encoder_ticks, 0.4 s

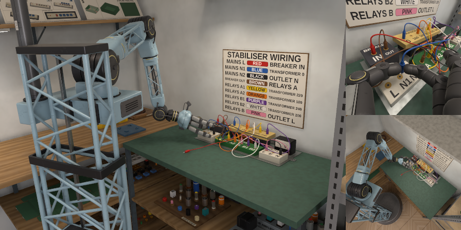R joints -12 71 -6 105 75 -65 87, 731 -175 925, 41 -86 -31, -90 -44 2, 3, tips 0 -16 159, 30 94 177, 0 10 161, -30 95 176. Torso joints 706. Camera -857 -792 1505, 85 45 -29, 45 -89 -5
1915,2858,1980,3245,2902,1304,3032,3,0,-16,159,30,94,177,0,10,161,-30,95,176,706

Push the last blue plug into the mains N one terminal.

1916,2859,1979,3244,2894,1308,3035,0,0,0,148,30,94,177,0,-15,143,-30,96,176,706
